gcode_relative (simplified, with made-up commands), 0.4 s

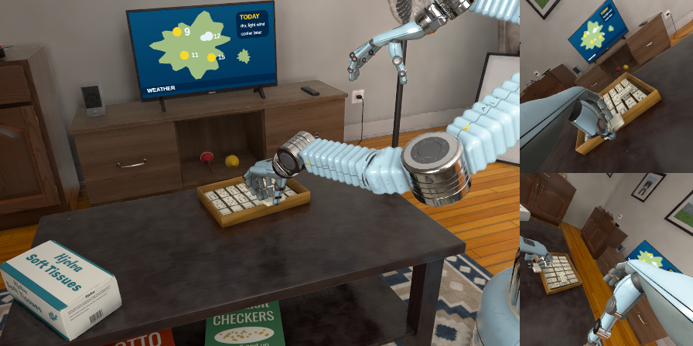R 566 -11 338, 0 0 -100, 100 0 0, 108, tips 16 23 126, 25 155 127, 7 155 127, -11 156 122, -28 156 103. L 738 256 70, 1 -1 -100, -86 51 -1, 23, tips 16 -71 127, 25 -110 127, 7 -109 128, -11 -105 122, -27 -108 106. Camera 218 1081 581, 51 -76 -41, -84 -54 -5

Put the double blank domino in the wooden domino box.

T1 G91 G1 X0.1 Y-0.9 Z0.0
T2 G91 G1 X80.3 Y-47.2 Z-5.5 A-0.1 B-0.1 C12.4 S7.7
T2 M100 (thumb) -0.6 1.8 -0.1
